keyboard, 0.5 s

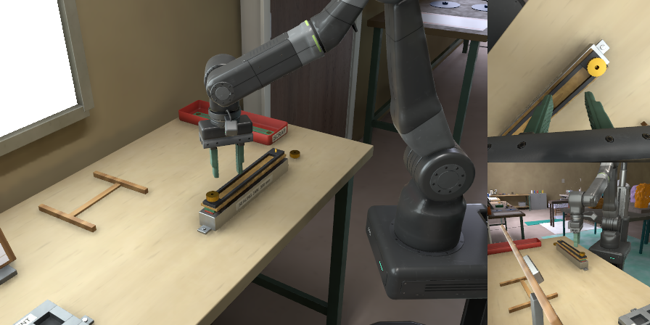R -53 593 1024, 0 100 0, -96 0 -27, 44. Base. Camera 705, -1 49 87, 100 3 0

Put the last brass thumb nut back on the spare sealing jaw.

> d68 w99 q32
